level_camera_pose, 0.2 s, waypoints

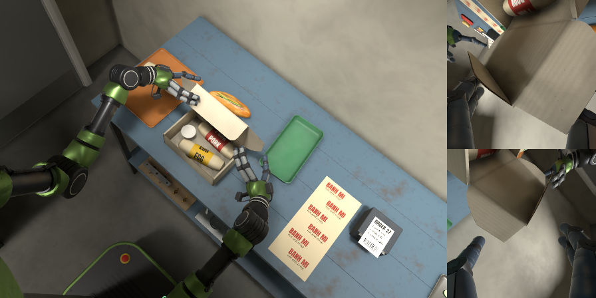R 173 1000 414, -14 -3 99, -71 -69 -12, 120, tips 0 -69 146, 12 68 147, -12 68 146. L -13 1008 654, 95 25 -17, 4 44 90, 121, tips 0 69 146, 12 -68 147, -12 -69 147. Base. Camera 2071, 7 92 40, 100 -8 0
R543750353486497599429431488120t500500500i500500500m500500500 L497752413595525483504544590121t500500500i500500500m500500500 B500500500

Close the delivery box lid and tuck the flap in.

R548749363476518595414450488120t500501500 L497752414596524484504544590119i500502501
